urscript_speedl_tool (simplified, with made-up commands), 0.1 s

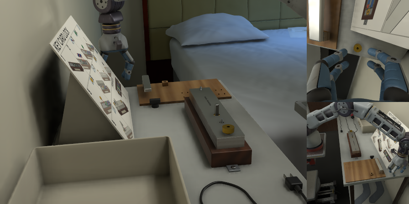R -146 360 1202, 0 100 0, -93 0 -36, 49, tips 18 -33 147, 18 32 147, -18 32 147, -18 -32 147. Camera 1205, -2 36 93, 100 5 0

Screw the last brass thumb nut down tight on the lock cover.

speedl(in_tool([-0.003, -0.005, 0.064, 0.00, 0.00, 0.09]), a=5)
rq_move(181)
set_thumb([0.000, 0.037, 0.000])
set_index([0.000, -0.036, 0.000])
set_middle([0.000, -0.031, 0.000])
set_ring([0.000, 0.036, 0.000])
